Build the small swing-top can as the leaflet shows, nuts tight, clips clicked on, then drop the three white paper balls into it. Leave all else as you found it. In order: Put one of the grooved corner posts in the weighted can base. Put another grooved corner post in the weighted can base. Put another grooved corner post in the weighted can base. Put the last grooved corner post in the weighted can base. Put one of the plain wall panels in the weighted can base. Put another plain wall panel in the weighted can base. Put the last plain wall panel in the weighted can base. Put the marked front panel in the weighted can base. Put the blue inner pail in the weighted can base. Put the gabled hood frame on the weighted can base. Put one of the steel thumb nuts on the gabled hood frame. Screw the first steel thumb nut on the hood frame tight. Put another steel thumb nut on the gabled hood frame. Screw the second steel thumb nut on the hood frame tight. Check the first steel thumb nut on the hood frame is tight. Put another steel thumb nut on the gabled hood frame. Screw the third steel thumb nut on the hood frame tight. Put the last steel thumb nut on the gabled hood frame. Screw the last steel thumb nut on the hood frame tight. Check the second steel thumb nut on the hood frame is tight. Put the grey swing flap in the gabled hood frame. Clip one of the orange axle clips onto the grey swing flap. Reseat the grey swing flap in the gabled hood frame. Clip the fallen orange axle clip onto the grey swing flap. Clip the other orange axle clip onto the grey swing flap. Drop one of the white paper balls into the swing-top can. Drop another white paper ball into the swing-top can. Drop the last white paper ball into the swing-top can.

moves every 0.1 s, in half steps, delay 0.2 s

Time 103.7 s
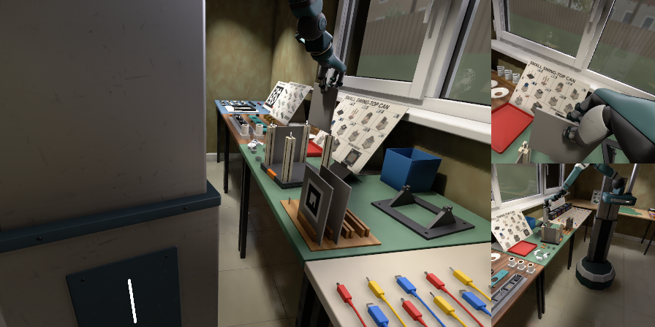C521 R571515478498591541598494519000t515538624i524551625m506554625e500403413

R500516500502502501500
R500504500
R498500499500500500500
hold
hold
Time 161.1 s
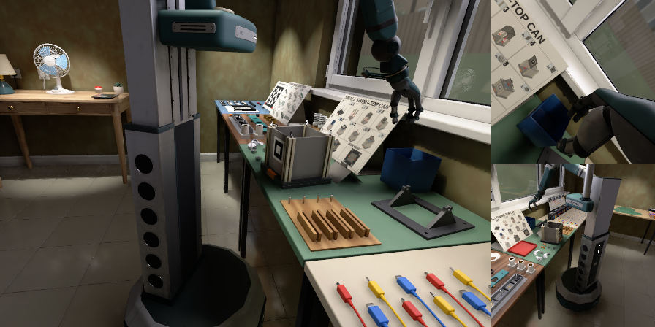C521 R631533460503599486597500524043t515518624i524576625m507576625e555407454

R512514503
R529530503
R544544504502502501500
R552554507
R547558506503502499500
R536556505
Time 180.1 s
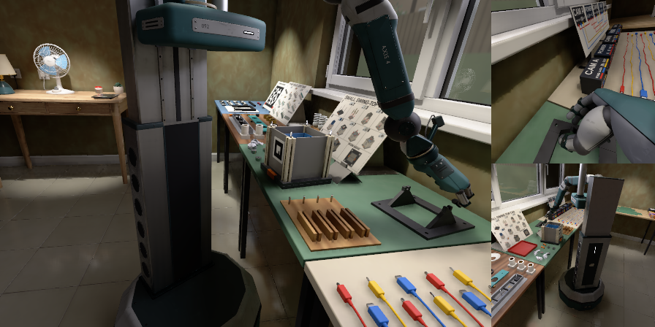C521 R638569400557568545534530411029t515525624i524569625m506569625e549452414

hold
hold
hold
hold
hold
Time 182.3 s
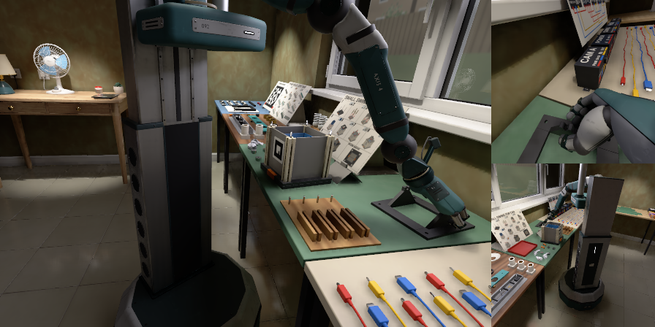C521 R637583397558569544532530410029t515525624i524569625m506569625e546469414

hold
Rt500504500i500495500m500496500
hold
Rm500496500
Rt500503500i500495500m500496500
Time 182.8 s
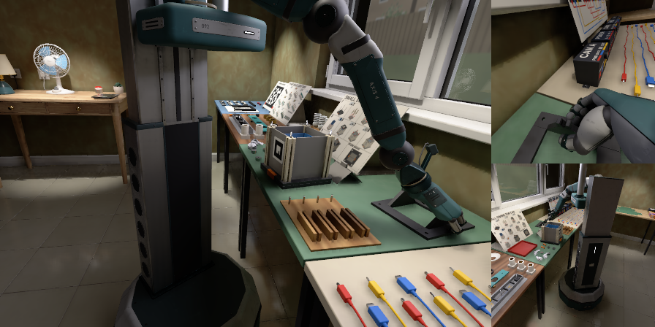C521 R637585397558568544532530410026t516526624i524567625m506567625e544472414

Rt500503500i500495500m500496500
Ri500495500m500496500
Rt499503500i500495500m500496500
Rt499503500i500496500m500496500
Rt500501500i500497500m500496500
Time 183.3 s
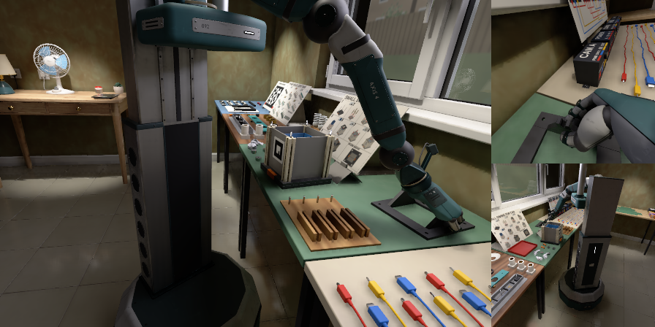C521 R637585397558568544532530410016t516530624i524561625m506562625e544472414

Rt501508498i499497499m500497499
Rt502519493i498492496m499493496
Rt503529487i497487494m499488493
Rt503526488i498489495
Rt504530485i498487494m499485492
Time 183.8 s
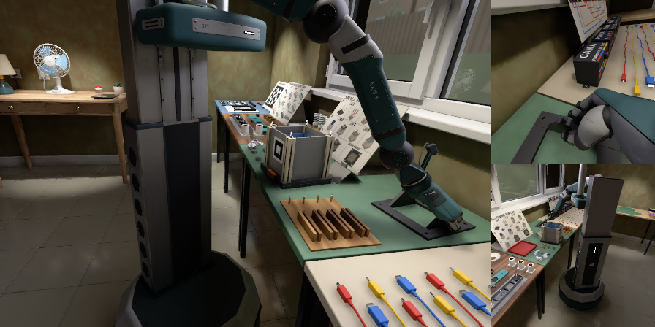C521 R637585397558568544532530410007t515535623i523555624m506558625e544472414

Rt505531484i498486493m499484491
Rt505532485i497485494m499482491
Rt505530486i497486494m499483491
Rt505529487m499484492
Rt506527488i500488495
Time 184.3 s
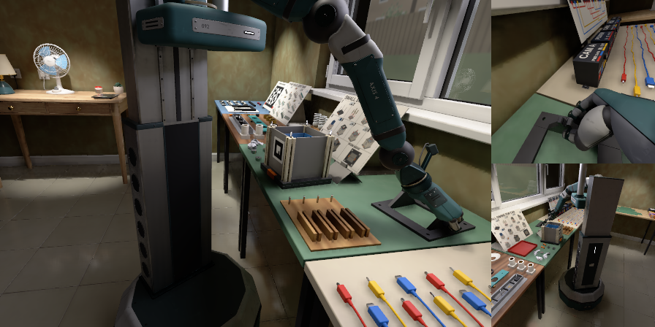C521 R637585396558568544532530410005t513536623i521554624m504558625e544472414

R501502505t505525490i500489496m495488495
R500502507t504521492i500491496m496490495
Rt504519493i499493497m496490496
R500504504t504517494m499491496
Ri499494498
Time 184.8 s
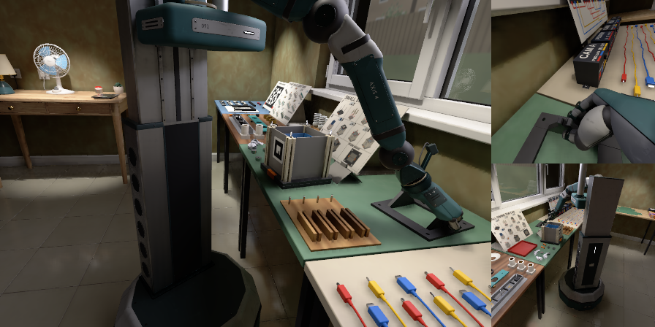C521 R637585397558568544532530410005t514535623i523553624m507557624e544472414

Rm499491496
R501498503t505519493i499493497m498490495
R501486503
R501468503
R501450503t506520492
R499442502t506521492i498492497
R496438502t506522492m500489495
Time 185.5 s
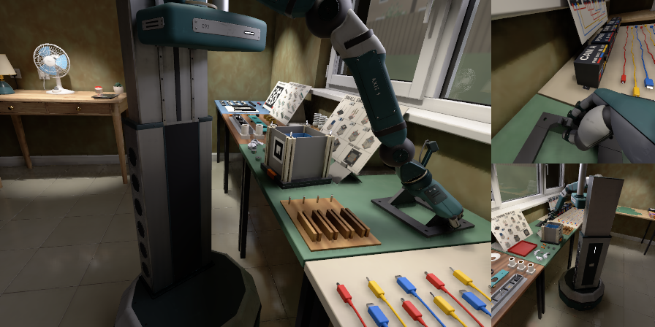C521 R637582397558568544532530410006t513535623i523553624m506557624e546468414

R485434505
R468424507
R456418509500502500500t506520492
R451416509t506519493i499493497m499490495
R448416509503502499500t506518493
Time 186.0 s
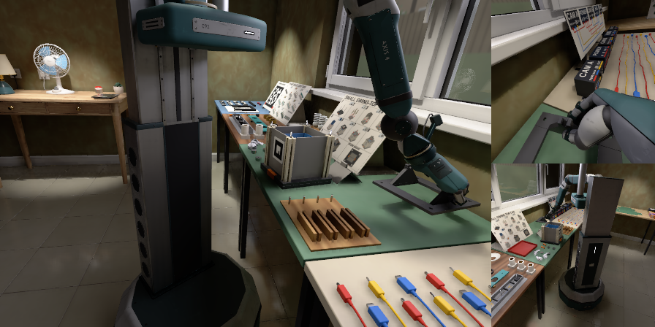C521 R633565397559568544532530410005t514535624i523554624m507557624e549446412

R447416511503504499500t506517494m499491496
R447416511i499494497
R450416510500502500500
R453424510
R462440510503502499500
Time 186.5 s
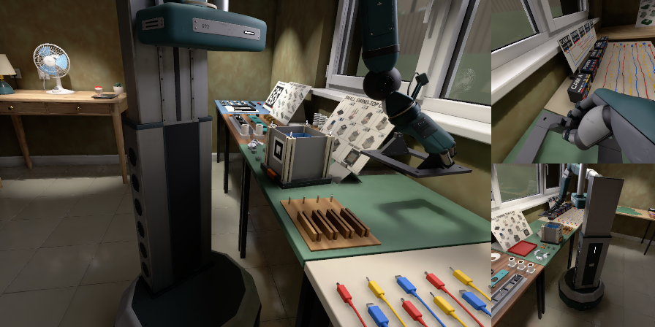C521 R620544398560567542530530409006t514535624i523554624m507557624e545418412

R476460509t506519493i498493497
R492480507m499490496
Rm499490495
Rt507520492i498492497
hold
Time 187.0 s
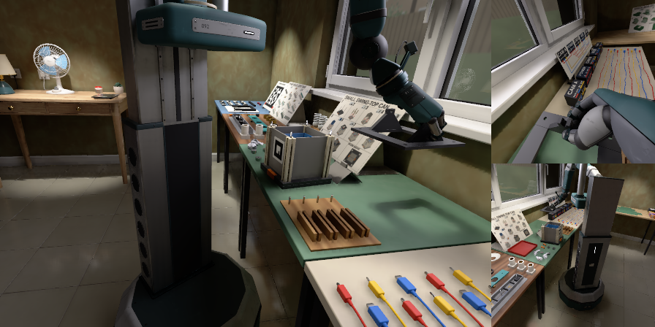C521 R610528399562567542529530409006t514535624i523554624m506557624e540403413

hold
hold
R502498501
hold
hold
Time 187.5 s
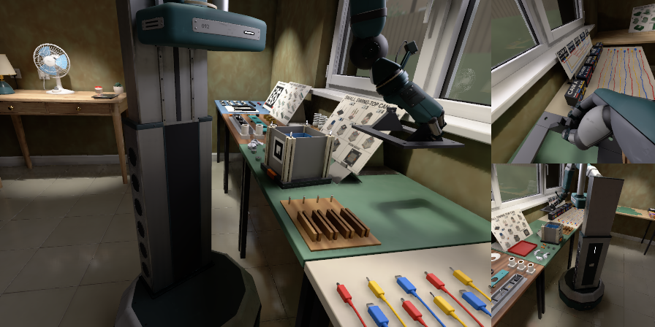C521 R610528400562567542529530409006t515535624i523554624m506557624e540403413

R499498502
B495500500
B485500500
B472500498
B460501494
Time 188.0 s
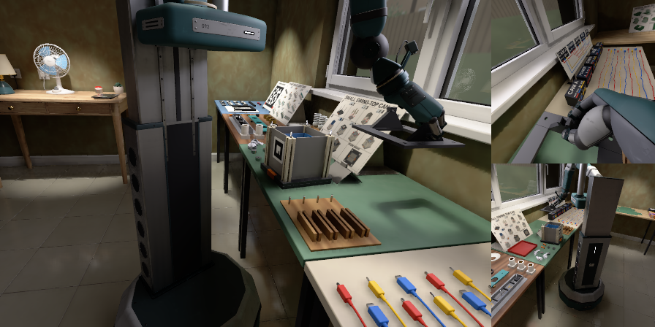C521 R610528400561567542529530409006t515535624i523554624m506557624e539403414

B451501492
B444501494
B439501495
B437502496
B438502496
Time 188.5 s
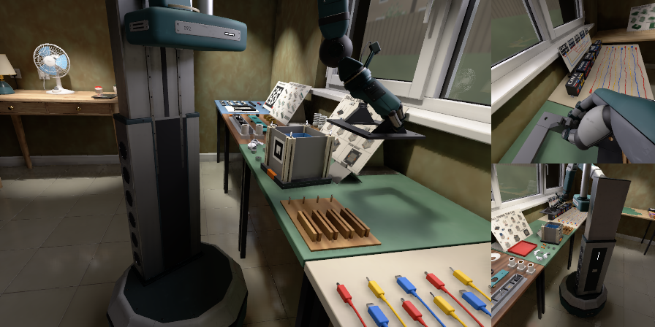C521 R595528418561567542530530409006t515535624i523554624m506557624e524403431

B442502499
B448501501
B456501502
B467501501
B479501501
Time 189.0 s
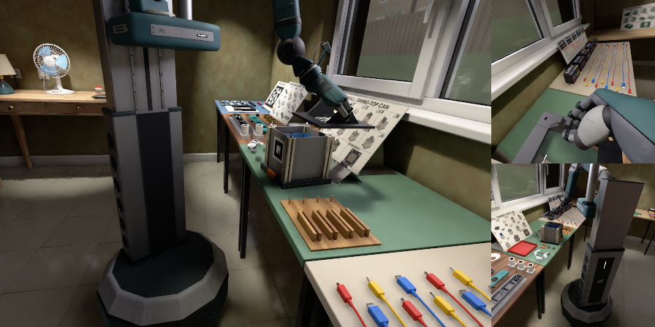C521 R573528441561567542529530409006t515535624i523554624m506557624e502403454

B491501502
hold
hold
hold
hold
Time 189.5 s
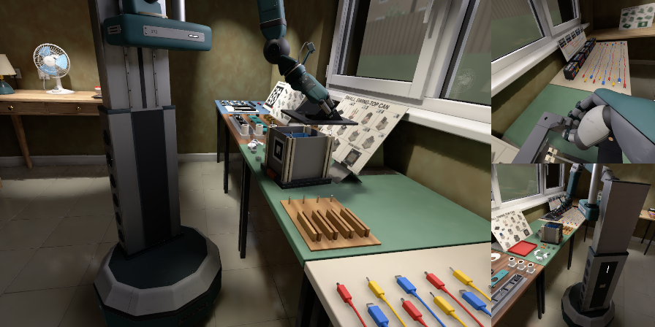C521 R566528448561567542529530409006t515535624i523554624m506557624e495403461

hold
hold
R500498500 B500500500
hold
hold
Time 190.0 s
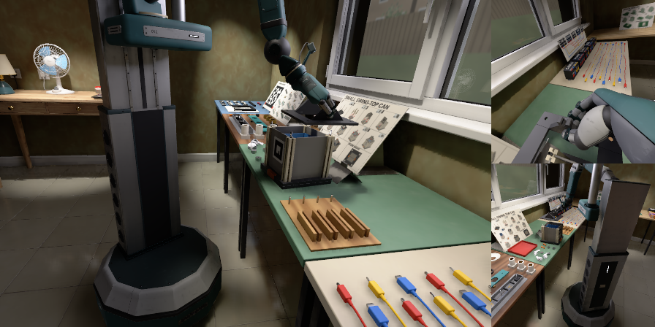C521 R566528449561567542530530409006t515535624i523554624m506557624e495403462

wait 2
R483498518499496497500
R463498536498494496500
R453502549499492495500
R454512552499490495500
R470526536
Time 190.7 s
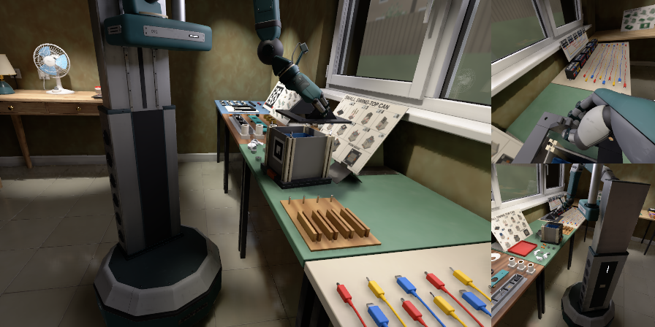C521 R561528453561566543533528410006t515535624i523554624m506557624e495402463

R489534515501498498500
R500524504
R501508503
hold
hold
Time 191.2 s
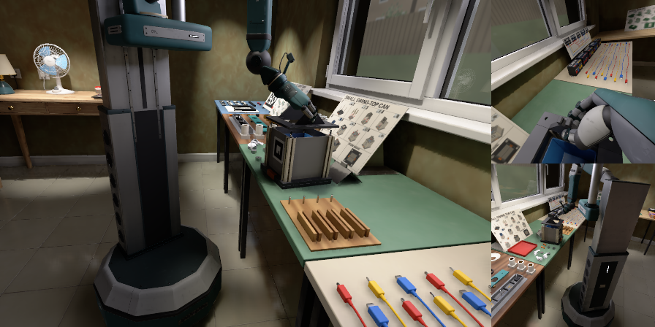C521 R556534459561566544536526411005t515535624i523554624m506557624e498407465

hold
hold
hold
R500498500
hold
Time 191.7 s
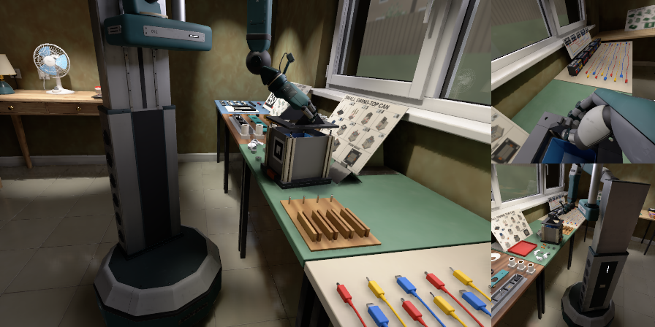C521 R556534459561565544536526411006t515535624i523554624m506557624e498407465

hold
hold
hold
hold
hold
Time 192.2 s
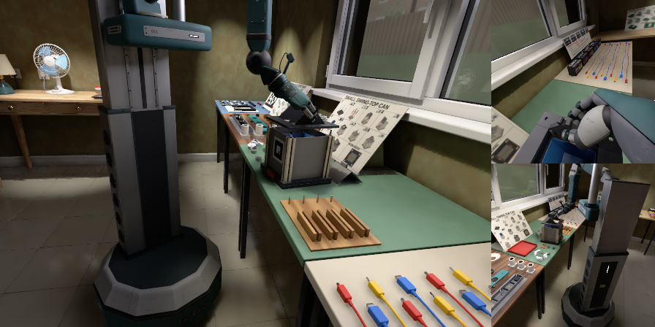C521 R556534459561566544536526410006t515535624i523554624m506557624e498407465

R500500504
R501502505501498498500
R501504505
R501508503
R499508502
R497508501
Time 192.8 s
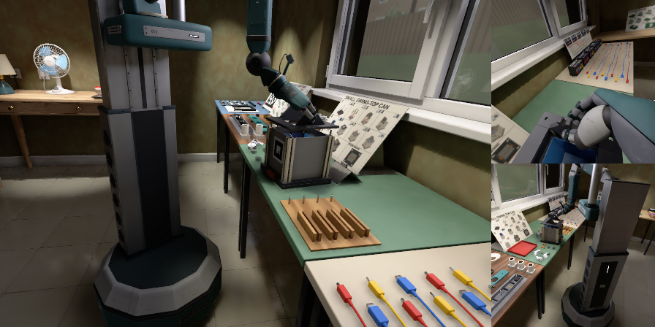C521 R556535459562565544537525411006t515535624i523554624m506557624e499408465

R499510502
R499512502
R499508502
hold
hold
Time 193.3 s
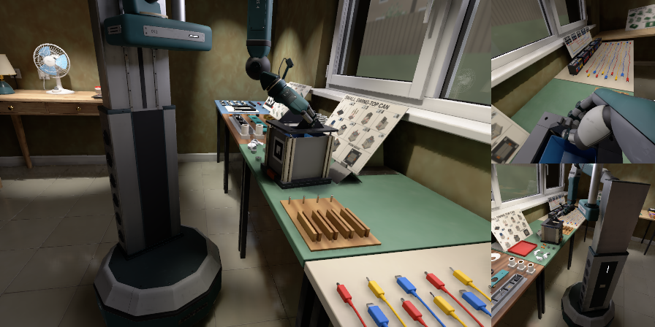C521 R556538459562565544537525411006t515535624i523554624m506557624e500411465

hold
hold
hold
Rm499491496
hold
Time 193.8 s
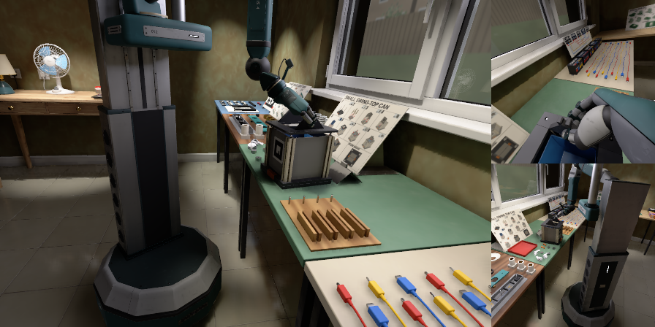C521 R556538459562565544537525411006t515535624i523554624m506557624e500411464

hold
R500506500
R500514500
R502518501
R501516503
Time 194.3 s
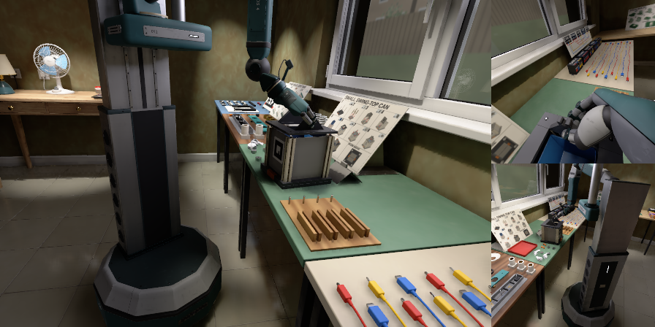C521 R556539459562565544537525411006t515535624i523554624m506557624e500412464

R499510502
hold
R499502502
hold
hold
hold
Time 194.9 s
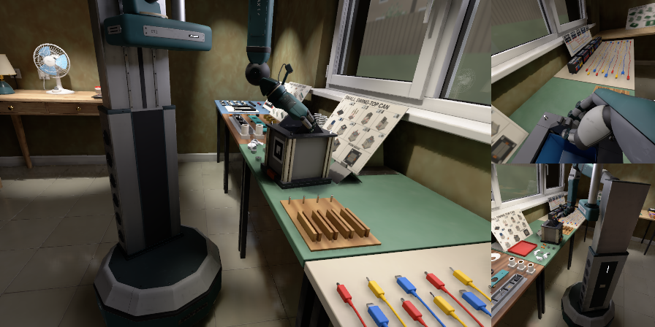C521 R556542459562565544537525411005t515535624i523554624m506557624e501415464

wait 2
R499502502500500500500t502510496i500495498m500496498
Rt500501500i500499500m500499500
Rt500498500i500502500m500502500
R499502502t500496500i500505500m500505500
Rt500491500i500513500m500511500
Rt500490500i500514500m500512500
Rt500494501i500510501m500508501
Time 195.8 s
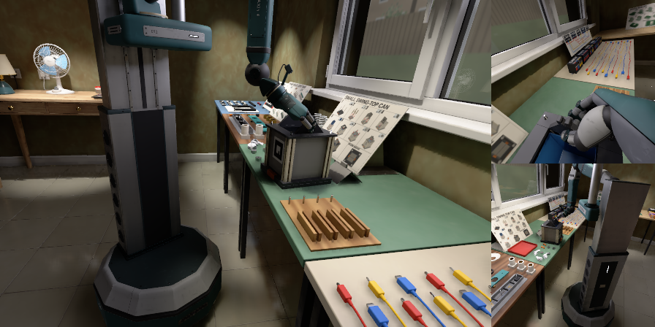C521 R556542459562565544537525411012t515532624i523557624m506560624e501415464

Rm500503501
hold
Ri501500500
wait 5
R499500497
hold
R500500500
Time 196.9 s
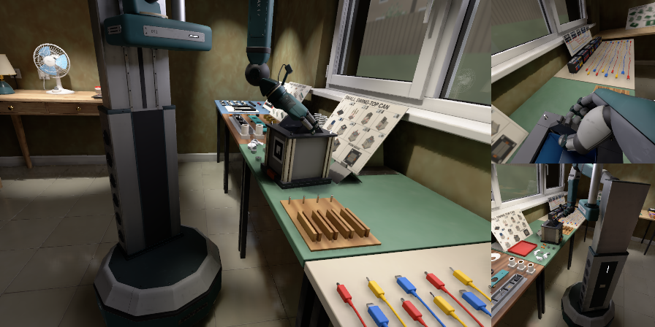C521 R556542459562565544537525411030t515524625i524569625m506570625e501415464

hold
R500498500
R500486500
R498470499
R498454499
R499444502t500497500i500503500m500503500
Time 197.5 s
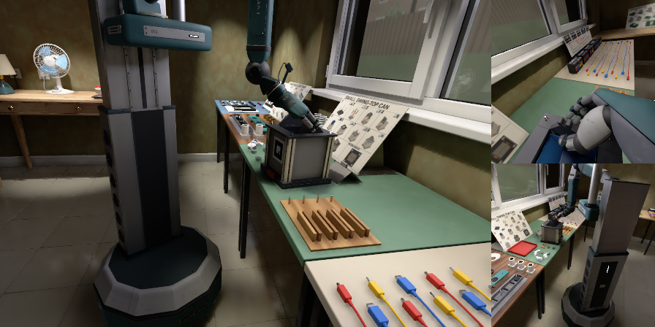C521 R556541459562565544537525411030t515524625i524569625m506570625e501414464

R499436506497496501500
R497436512494492503500
R490458525489484507500
R486486536483476509500
R487500543479472509500
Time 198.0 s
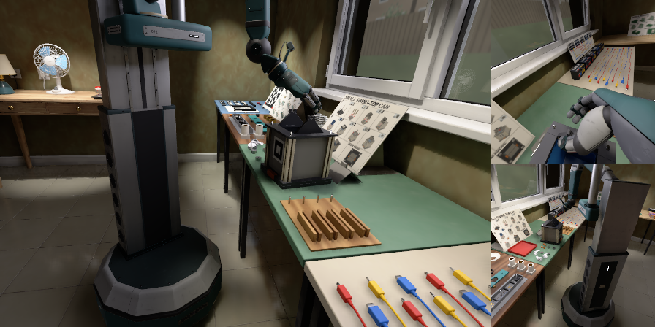C521 R555525461559568544540523411036t515522625i524572625m506572625e495400466

R487502543479470509500
R485502542482470508500
R485500542482472508500
R487500543482470508500
R487502543482470508500
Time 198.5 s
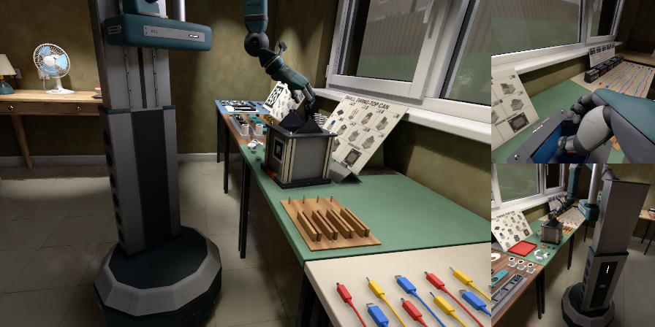C521 R550525471541580544561511422036t515521625i524572625m506572625e493395472

R485502542481470505500
R485502542481470505500
R487502543483470506500
R487502543483470506500
R485502542483470506500
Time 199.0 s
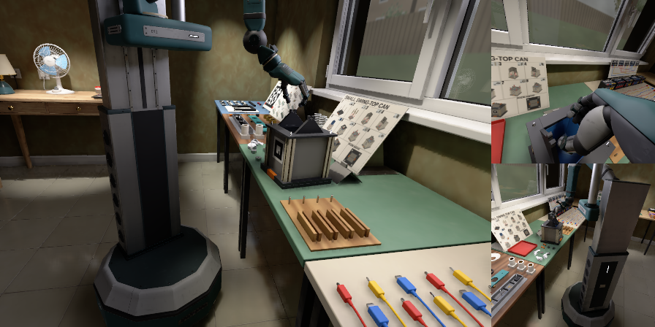C521 R546526482524590537581503441036t515521625i524572625m506572625e492393478

R484502539484470504500
R486502540482470503500
R485502542482468503500
R485502542484470504500
R485504542485470503500
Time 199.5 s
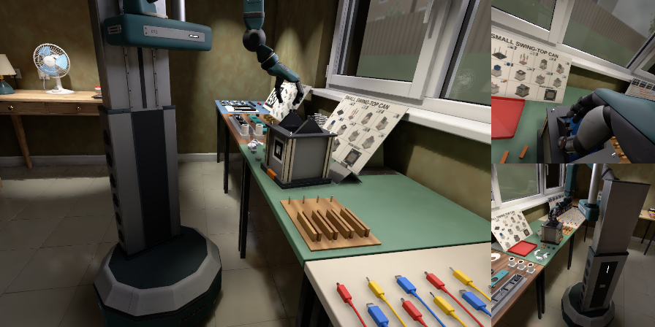C521 R541527492511596526594498466036t515521625i524572625m506572625e491391484

R486508540483468502500
R486510540483468502500
R485516542485468503500
R483522541485470503500
R484534539485470503500
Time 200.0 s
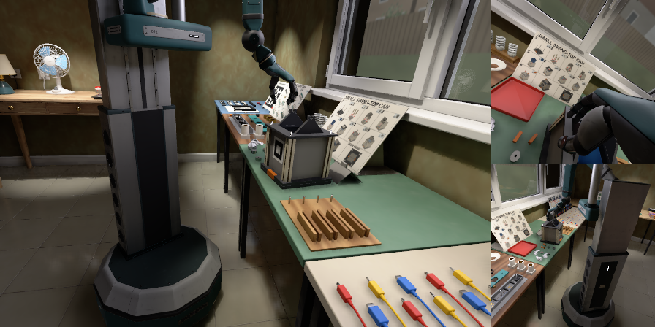C521 R537529502503599512600497496036t515521625i524572625m506572625e491391491

R485548538486470501500
R487566530488476500500
R492578521493484500500
R496586511
R498586503
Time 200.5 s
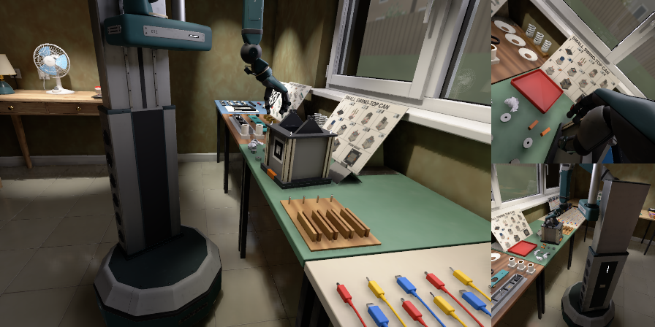C521 R533542511500600499598500522036t515521625i524572625m506572625e496400499

R498586499
R500584500
R500586500
R498582499
R498566499
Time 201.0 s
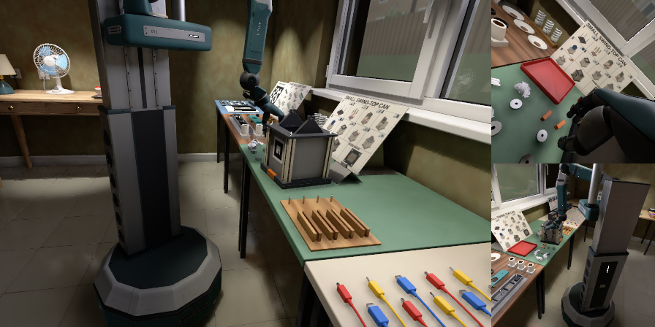C521 R533566512500600498597501523036t515521625i524572625m506572625e504423502

R500546500
R500526500
hold
hold
hold
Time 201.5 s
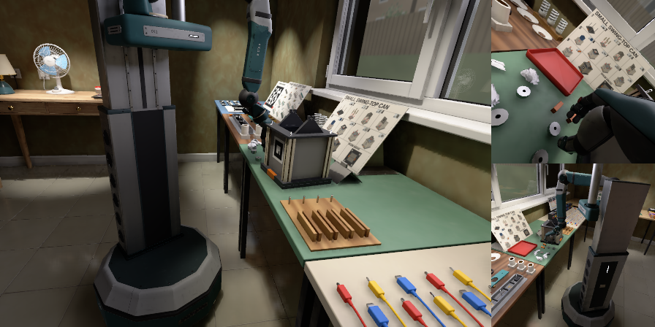C521 R533580512500600498597500523036t515521625i524572625m506572625e506439502

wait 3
R501526510
R505550519503500499500
R504554514
R501540505
R497522501
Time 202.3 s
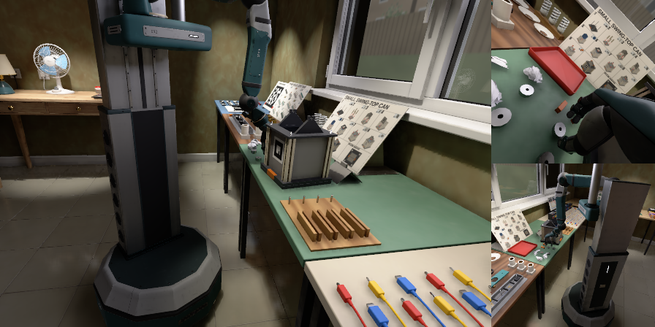C521 R533585514500600499597500523036t515521625i524572625m506572625e506444504

hold
R500502500500500500500t500507500i500494500m500494500
Ri500490500m500490500
Ri500495500m500495500
Rt501508499i500495500m500495500
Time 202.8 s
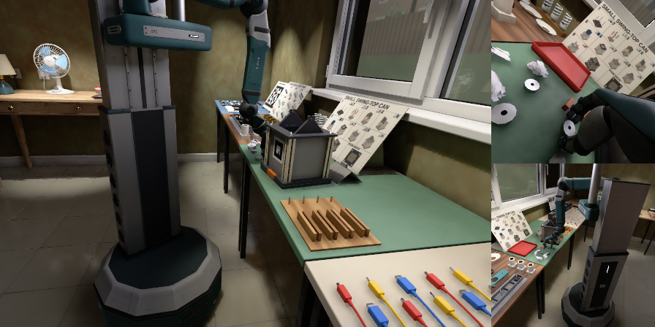C521 R533590514500600500597500523036t514522625i524572625m506572625e506450504

Rt501506499i499499500m500499500
Rt502514496i499494498m500494498
Rt502522493i498490497m500490496
Rt503525491i498487496m500489495
Ri498487496
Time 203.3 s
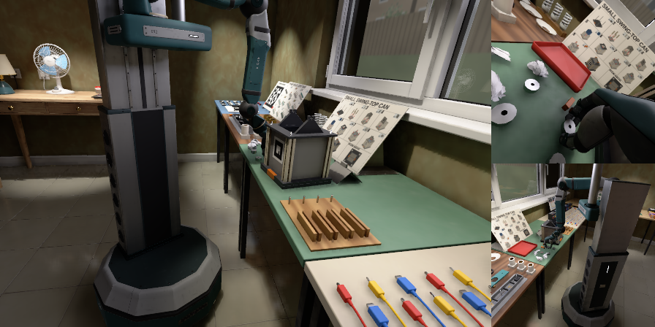C521 R533590514500600500597500523020t515528624i524564625m506563625e506450504

Ri498487496
Rt502522493
Rt502520493i498488496m499492497
Rt502516495i499490497m499494498
Ri499491498
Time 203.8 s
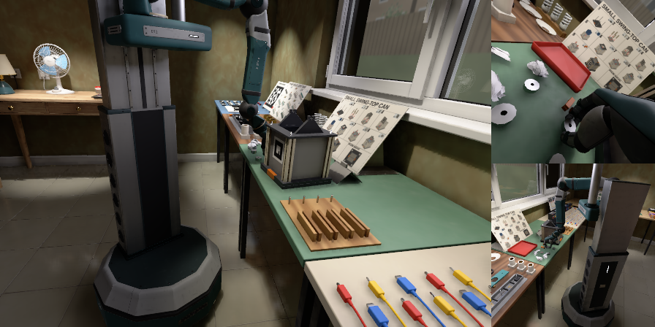C521 R533591514500600500597500523017t515531624i524564625m507561624e506450504

R500488500t502512497i499493498m500496498
R500470500t502513496
R500446500t501508498i499493498m500498499
R498426499
R500414500t501509498m500497499
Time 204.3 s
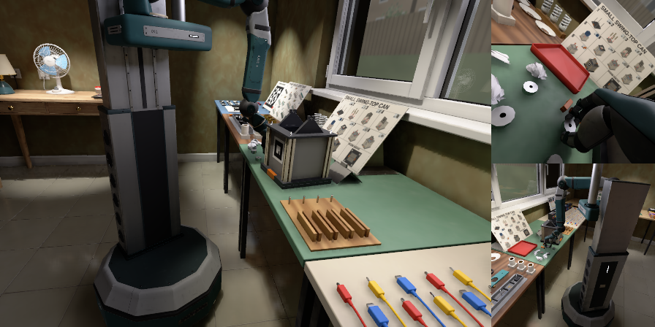C521 R534588514500600500597500523018t515530624i524564625m506562624e506447504

R500410500t502512497i499492498m500496499
R500408500t502514496i498491497m500495498
R500406500
R500406500
R500406500t502513496
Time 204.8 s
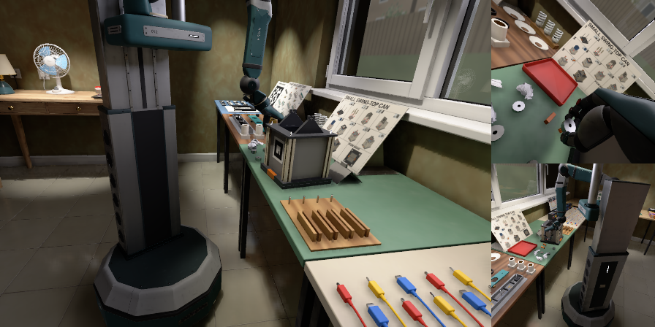C521 R533565514501600500597499523018t515530624i524564625m506562625e504424504

R500406500t502514496
R502406497
R510410487500504500500
R522418474500508500500
R539436453499514502500
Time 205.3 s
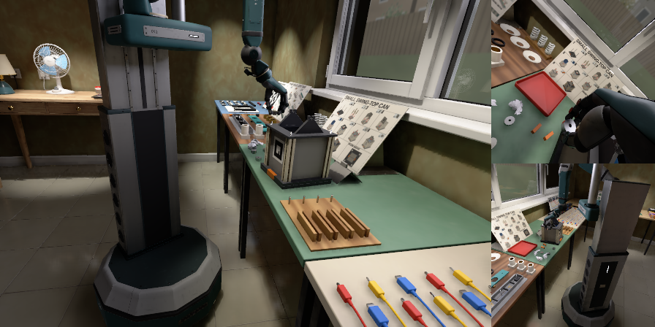C521 R533541514501600500597500523017t515530624i524564625m506561624e494399501

R551454435499518502500
R560476424500520500500t502509498i499493498m500498499
R566490418500520500500
R567498416500518500500t502511497i499492498m500497499
R565500415498518499500t502513497m500496499
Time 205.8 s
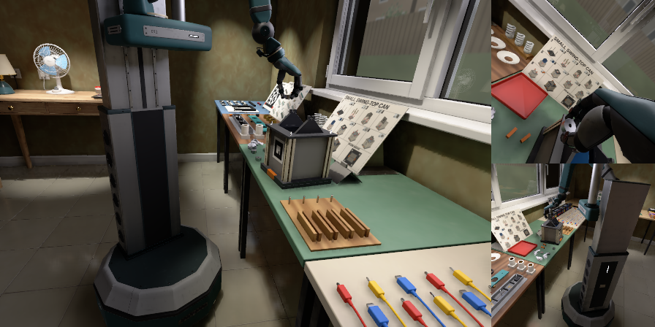C521 R543524503500600500599500512017t515530624i524564625m506561624e488387491

R564500414498518499500t502515495i499491497m500495498
R563498416498516499500t502515496
R564500417498516499500t502513496
R561506418500514500500m500496499
R551522432499512497500
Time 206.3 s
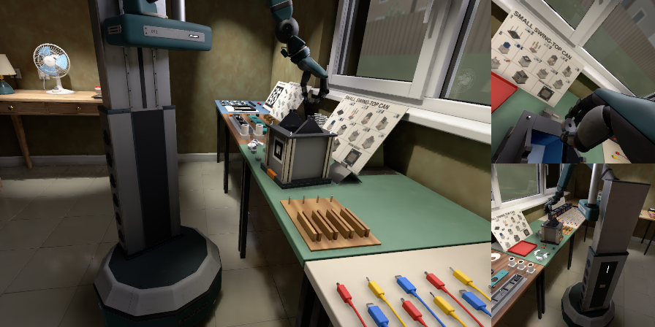C521 R562523479500600500600500493017t515530624i524564625m506562624e492393480

R536538449499508497500
R521546468
R510548483498502499500
R504548493
R501546498t502508498i498494498m500498499
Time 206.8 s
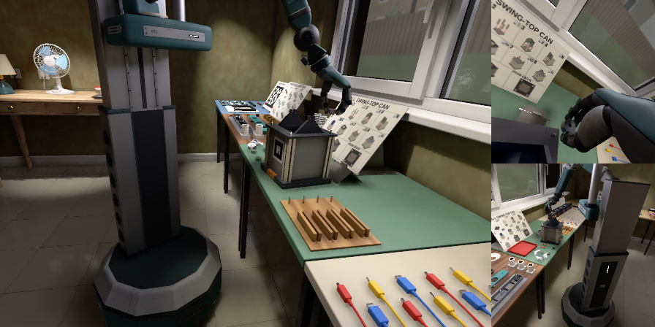C521 R575531464500600500599500484017t515530624i525564625m506562625e498404472

R498530499
hold
hold
R499498502t501510498m500497499
Ri499492498
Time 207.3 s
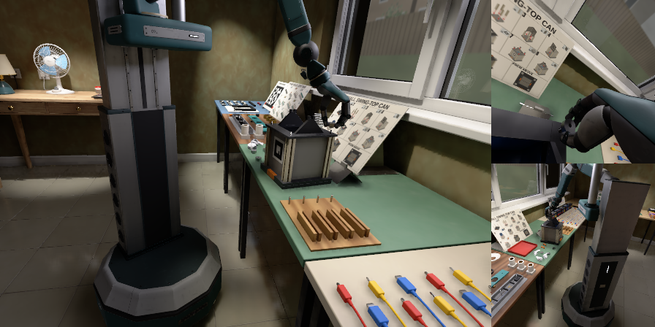C521 R575540462500600500599500484018t515530624i524564625m506562625e502412471

Rt501510497
Ri499493498
hold
Rt502509498
hold
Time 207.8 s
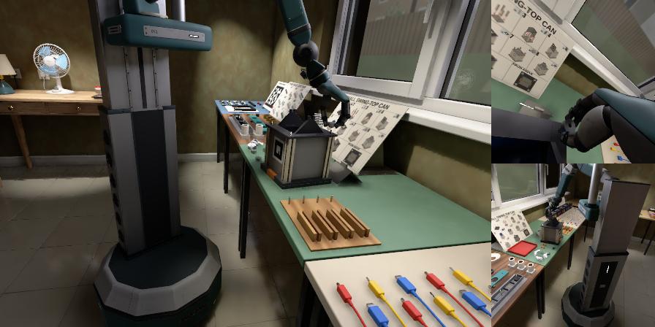C521 R575540463500600500599500484018t515530624i524564625m506562625e502412471

hold
R501504498
R503508499502502501500
R503510499
R500508500
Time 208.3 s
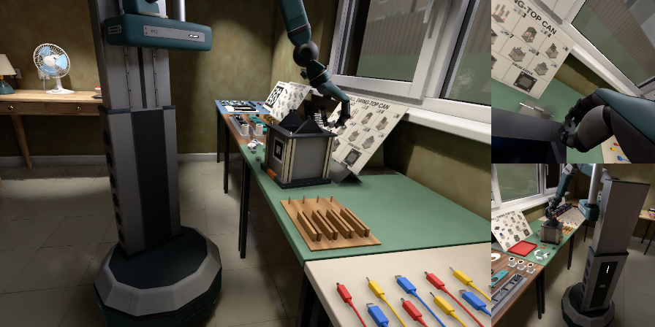C521 R575540463500600500599500484018t515529624i524564625m506561625e502412471

R498506499
R498504499
R500504500
R500504500
hold
